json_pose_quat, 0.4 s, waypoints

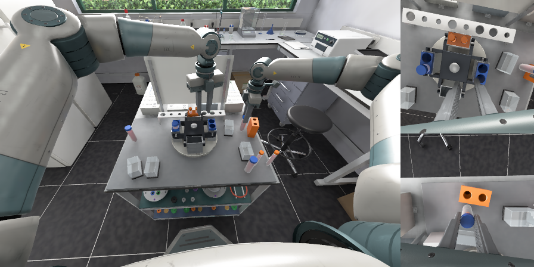R 635 -327 116, 0 0 -100, -97 26 0, 29. L 601 -93 219, 1 1 -100, 24 -97 -1, 32. Base. Camera 135 -13 600, 66 -9 -75, -14 -99 0
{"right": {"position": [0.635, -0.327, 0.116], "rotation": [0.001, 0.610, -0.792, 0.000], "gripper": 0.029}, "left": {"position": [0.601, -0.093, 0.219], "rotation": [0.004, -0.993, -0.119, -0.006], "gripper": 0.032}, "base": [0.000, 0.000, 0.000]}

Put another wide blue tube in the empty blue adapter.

{"right": {"position": [0.636, -0.327, 0.123], "gripper": 0.000}, "left": {"position": [0.525, -0.131, 0.214], "rotation": [0.002, -0.992, 0.124, -0.001]}}
